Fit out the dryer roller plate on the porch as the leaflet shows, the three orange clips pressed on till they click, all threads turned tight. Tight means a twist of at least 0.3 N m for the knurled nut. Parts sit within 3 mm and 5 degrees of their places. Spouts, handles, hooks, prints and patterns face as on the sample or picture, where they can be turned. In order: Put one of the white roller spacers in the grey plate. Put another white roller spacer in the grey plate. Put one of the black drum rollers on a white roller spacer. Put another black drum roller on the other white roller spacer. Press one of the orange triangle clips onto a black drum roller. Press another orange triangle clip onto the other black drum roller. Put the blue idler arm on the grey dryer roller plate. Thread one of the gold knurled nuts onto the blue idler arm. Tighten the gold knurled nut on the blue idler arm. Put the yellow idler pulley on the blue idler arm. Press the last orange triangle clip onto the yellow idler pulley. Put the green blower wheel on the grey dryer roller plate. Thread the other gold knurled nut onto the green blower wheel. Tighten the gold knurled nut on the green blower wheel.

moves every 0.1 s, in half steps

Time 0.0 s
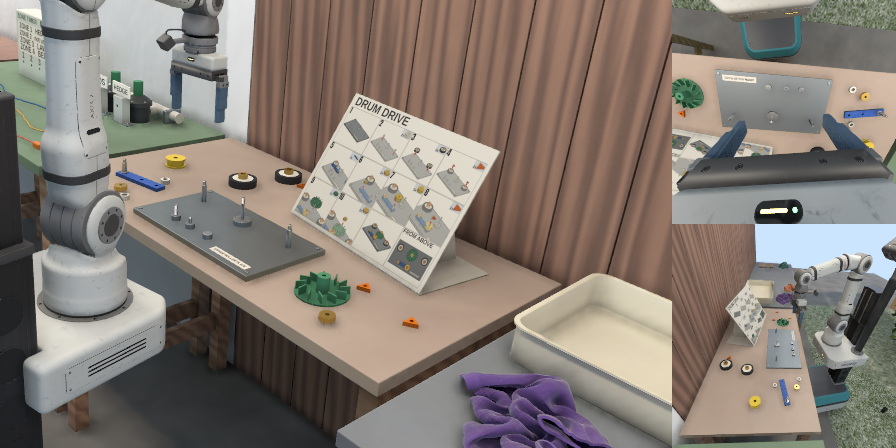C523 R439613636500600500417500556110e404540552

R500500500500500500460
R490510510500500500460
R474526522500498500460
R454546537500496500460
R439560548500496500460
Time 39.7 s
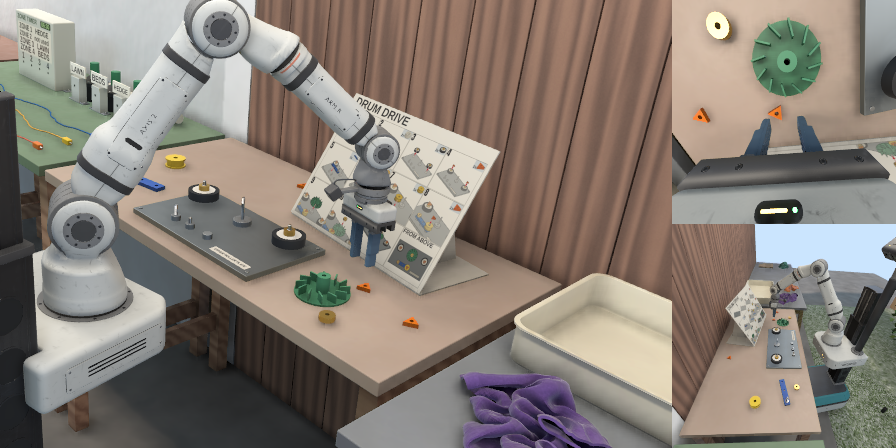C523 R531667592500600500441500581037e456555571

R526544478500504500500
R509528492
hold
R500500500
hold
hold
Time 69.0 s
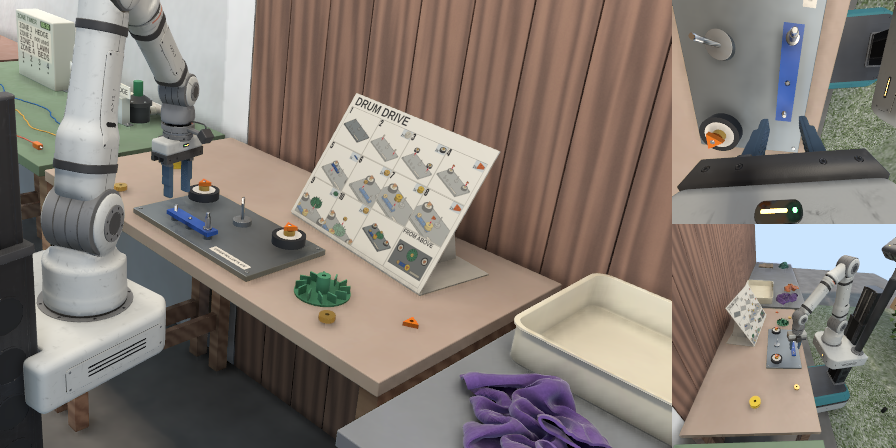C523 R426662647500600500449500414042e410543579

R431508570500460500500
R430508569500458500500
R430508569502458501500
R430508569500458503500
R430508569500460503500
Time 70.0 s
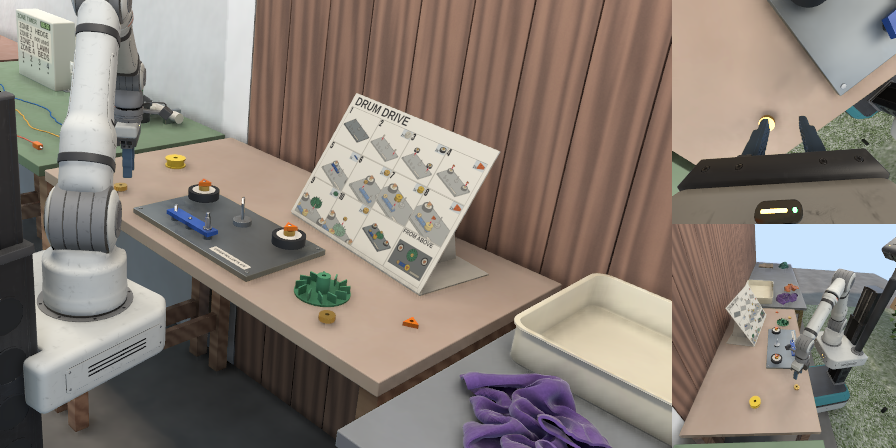C523 R392666682500600500518500402042e399554608

R458526541500480500500
R479518522500490500500
R494506508502496501500
R500500500
hold
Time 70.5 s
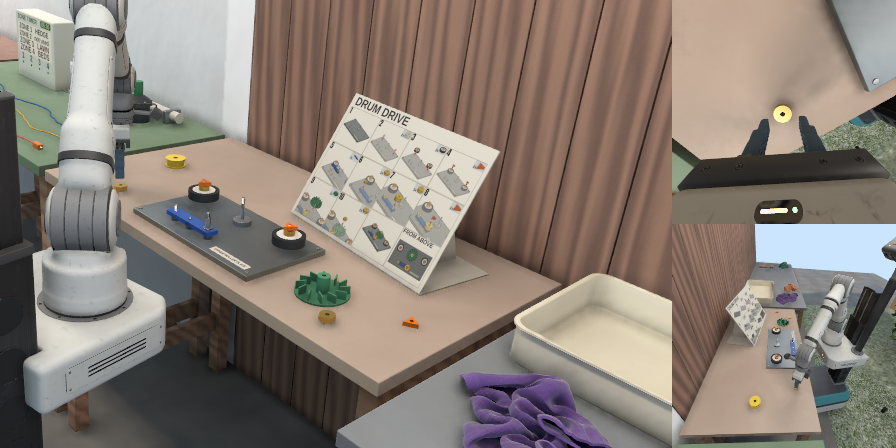C523 R386670688500600500527500404042e397558613

hold
hold
hold
hold
R502518501
R503536503
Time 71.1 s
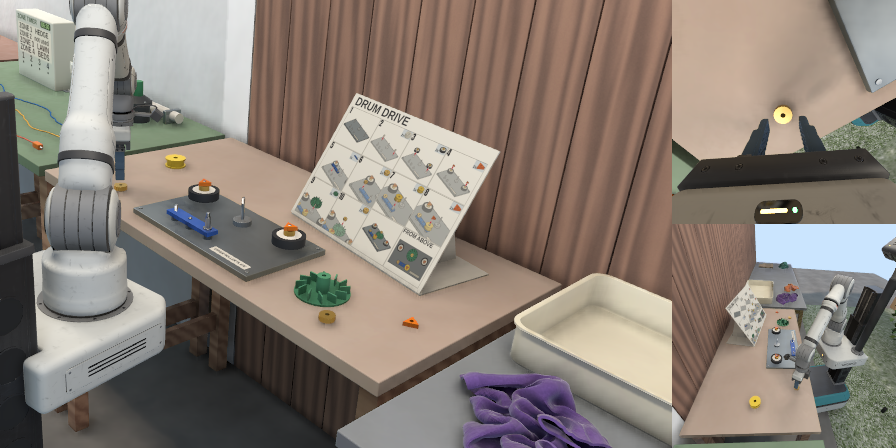C523 R386672688500600500527500404042e397558614

R503546503
R502540501
R501524498
R500508500
hold
hold
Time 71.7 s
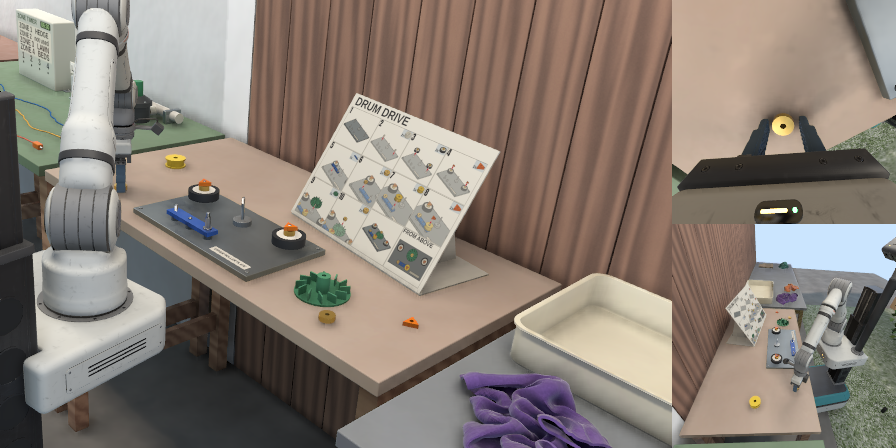C523 R387679688500600500527500404042e396561618

hold
R500500500500500500460
R500500500500500500460
R500500500500500500460
R500500500500500500465
hold
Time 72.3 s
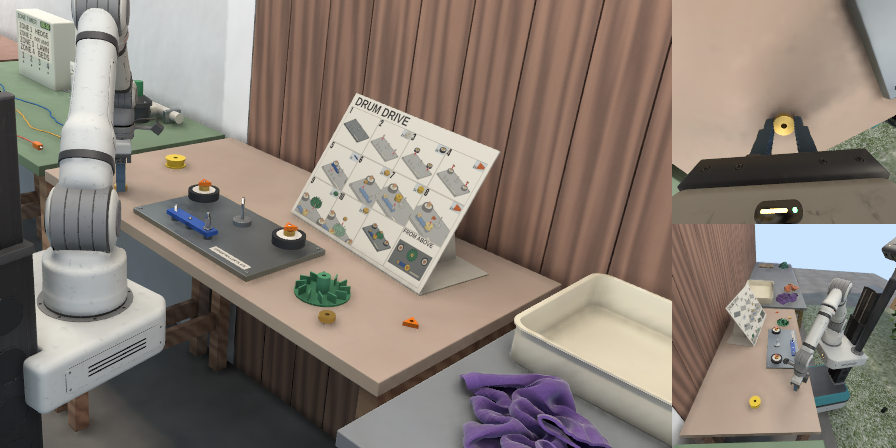C523 R387679688500600500527500404028e396561618

hold
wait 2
R510478488500494500500
R523460475500488500500
R544448456500476500500
R558456442500468500500
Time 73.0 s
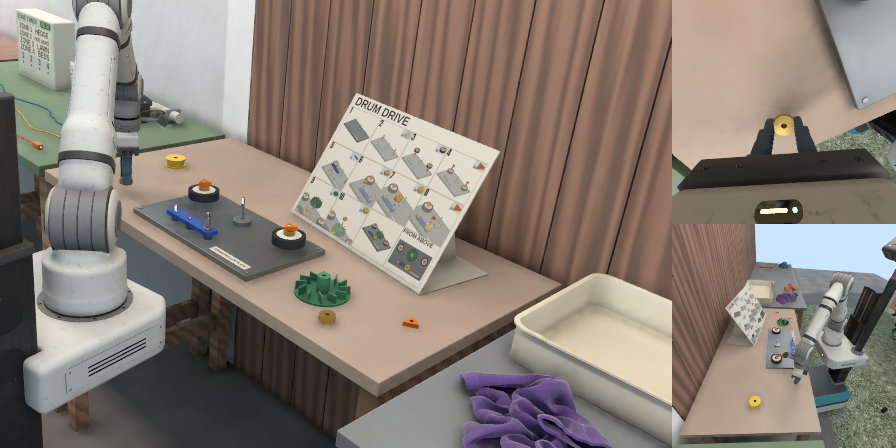C523 R393671682500600500538500408027e399557612

R567462431498462499500
R570466425498462499500
R570470425498460499500
R571472427500460500500
R570472428500460500500
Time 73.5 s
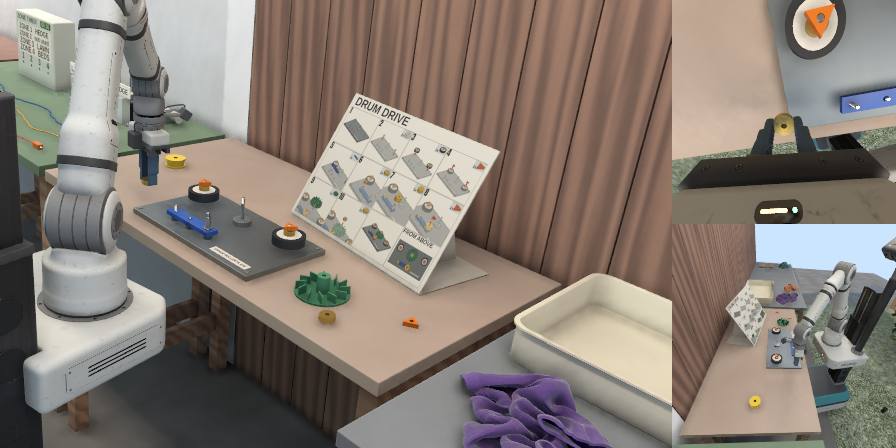C523 R410664664499600501567501426027e406547594

R570472428498462499500
R570474428498462499500
R569478430498462499500
R557490441498470499500
R541502456498480499500
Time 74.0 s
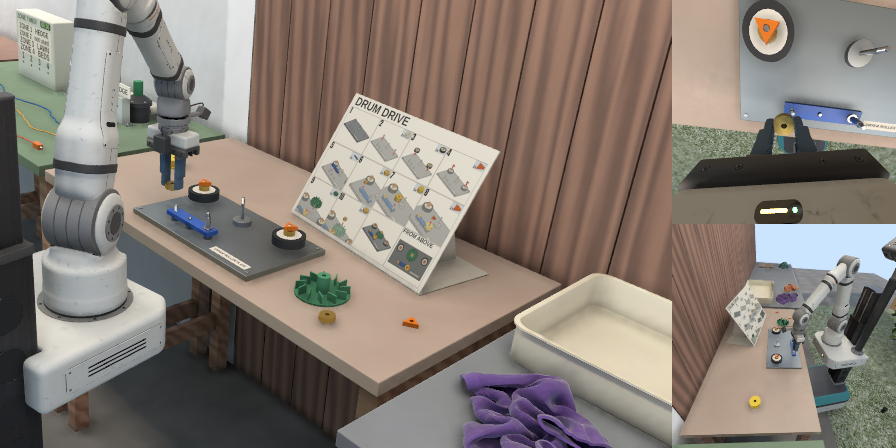C523 R426659647500600500586500449027e410542578

R522508477
R509504492500496500500
hold
hold
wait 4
R500516500
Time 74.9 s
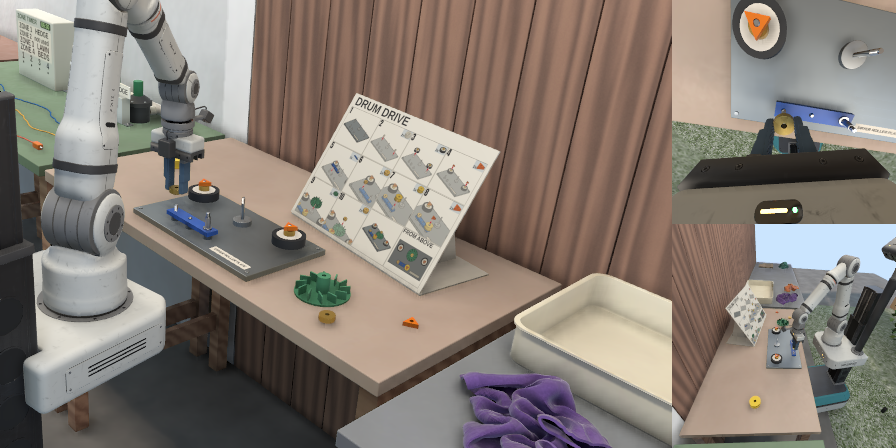C523 R428660645500600500587500452027e410542577

R500532500
R499536502
R499528502
R500520500
R501516498
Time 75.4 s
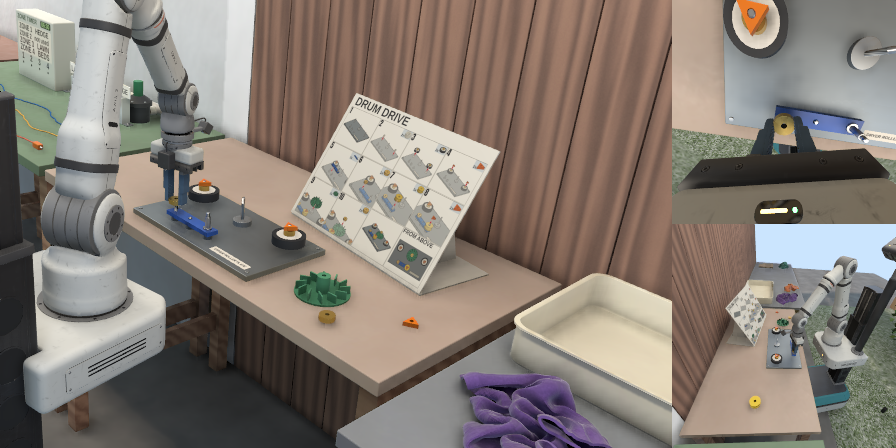C523 R428667645500600500587500452027e412543582

R500514500
R500512500
R500508500
hold
hold
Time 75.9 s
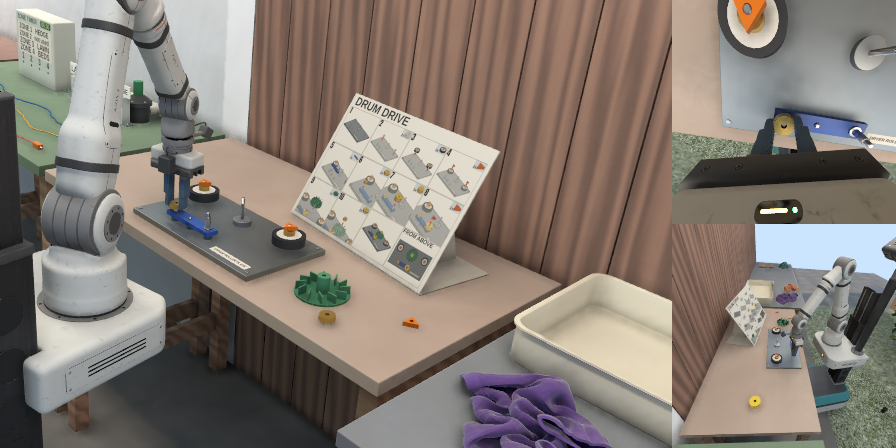C523 R428669645500600500587500452027e412544584

R498504499500546500500
R498504499500592500500
R498504499500618500500
R498504499500620500500
R498504499500622500500
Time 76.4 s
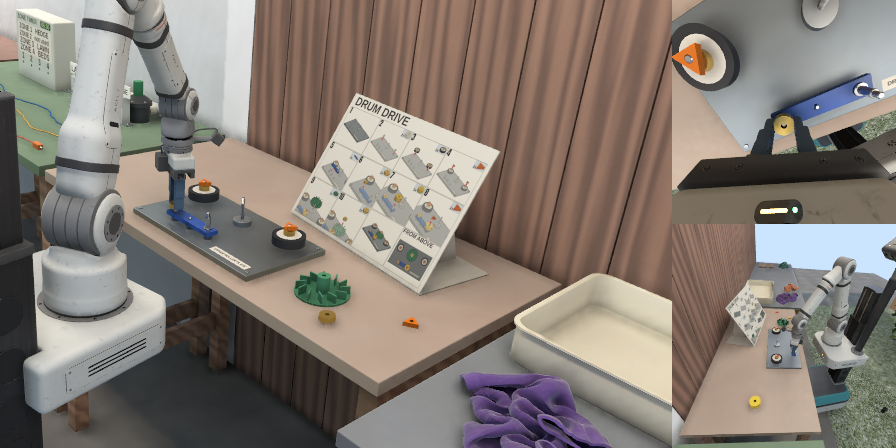C523 R428669645500600500545500411027e412544584

R498502499500622500500
R498502499500622500500
R498502499500620500500
R498502499500620500500
R498502499500622500500
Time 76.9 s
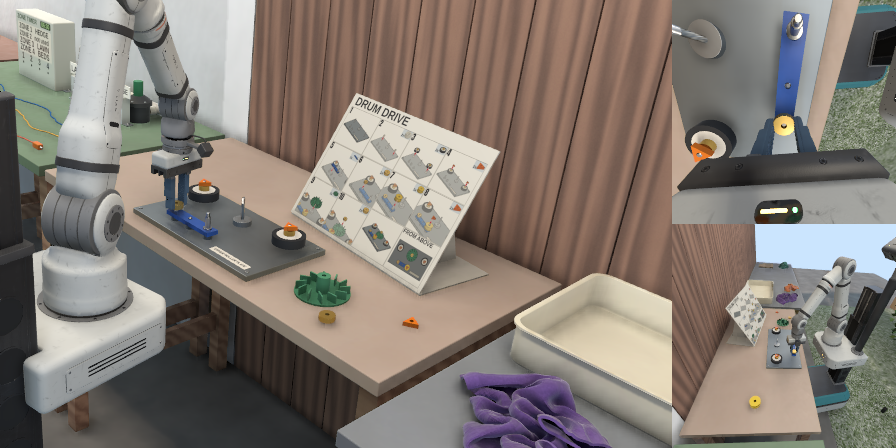C523 R428669645500600500437500422027e412544584

R498502499500622500500
R498502499500622500500
R498502499501620498500
R498502499501620498500
R498502499500620500500
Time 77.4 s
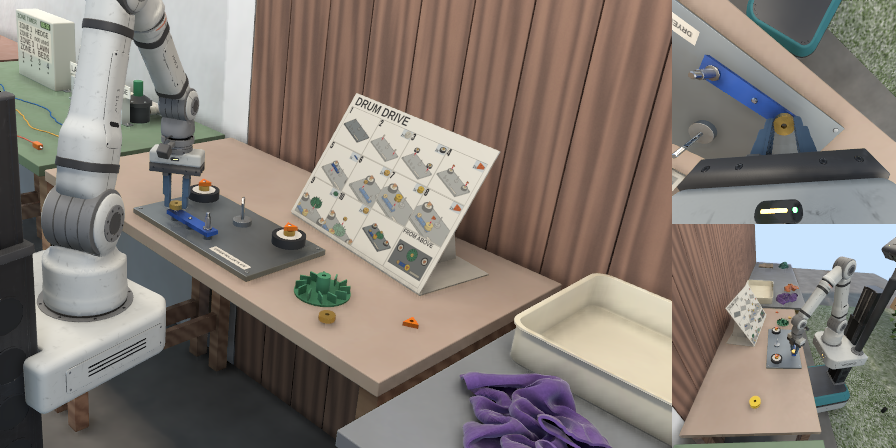C523 R428669645500600500401500515027e412544584

R498502499500622500500
R498502499500622500500
R498502499500622500500
R498502499500620500500
R498502499500620500500
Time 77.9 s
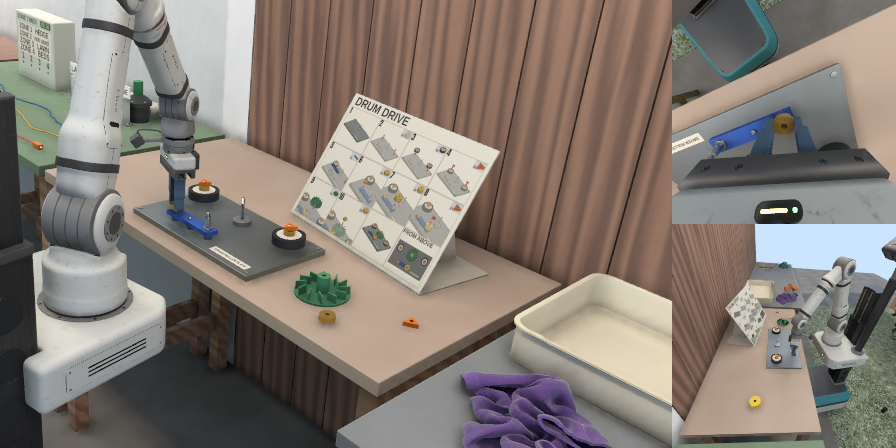C523 R428669645500600500463500593027e412544584

R498502499500622500500
R498502499500622500500
R498502499501622498500
R498502499501620498500
R498502499500620500500
